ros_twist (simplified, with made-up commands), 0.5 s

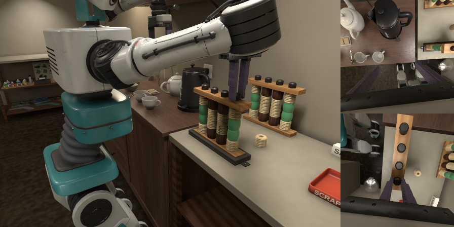R 408 -310 225, 0 0 -100, 99 -10 0, 27. L 400 141 314, 0 0 -100, 0 -100 0, 128. Base. Camera -153 -771 443, 51 78 -37, 83 -56 -2

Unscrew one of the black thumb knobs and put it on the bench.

right_twist: {linear: {x: 0.000, y: 0.000, z: 0.000}, angular: {x: 0.00, y: 0.00, z: 2.21}}
right_gripper: {position: 0.000}
left_twist: {linear: {x: 0.000, y: 0.000, z: 0.000}, angular: {x: 0.00, y: 0.00, z: 0.00}}
left_gripper: {position: 0.128}
cmd_vel: {linear: {x: 0.000, y: 0.000}, angular: {z: 0.000}}
